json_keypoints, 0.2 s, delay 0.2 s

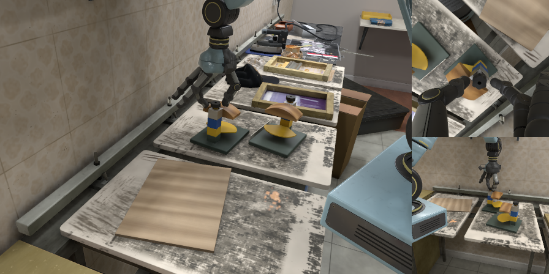R 687 46 166, 0 0 -100, 45 89 0, 43, tips 0 -35 176, 30 122 159, 0 32 178, -30 125 157. Camera -29 752 600, 63 -59 -49, -67 -75 4
{"arm": {"points": [686.9, 45.9, 285.7, 672.8, 17.7, 165.8, 701.0, 74.1, 165.7], "thumb": [0.0, -34.7, 175.9], "index": [30.3, 122.0, 159.4], "middle": [0.0, 31.8, 177.8], "ring": [-30.3, 125.1, 156.5]}}

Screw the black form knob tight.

{"arm": {"points": [686.2, 46.1, 285.8, 696.4, 15.8, 165.9, 676.3, 75.7, 165.7], "thumb": [0.0, -34.6, 176.0], "index": [30.3, 125.8, 155.6], "middle": [0.0, 32.1, 177.7], "ring": [-30.3, 125.0, 156.6]}}
